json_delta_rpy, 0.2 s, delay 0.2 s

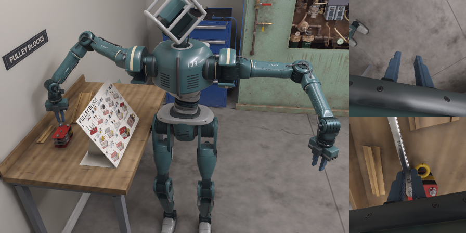R 93 -673 85, 0 -1 -100, -30 95 -1, 14. L 309 622 101, 0 0 -100, 80 60 0, 26. Base. Camera 1389 223 1042, -81 -16 -56, -17 98 -4

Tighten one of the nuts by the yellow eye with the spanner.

{"right": {"position": {"x": -0.5, "y": 4.7, "z": -0.1}, "rotation": {"roll": -0.4, "pitch": 0.1, "yaw": -6.1}, "grip": 0.00}}
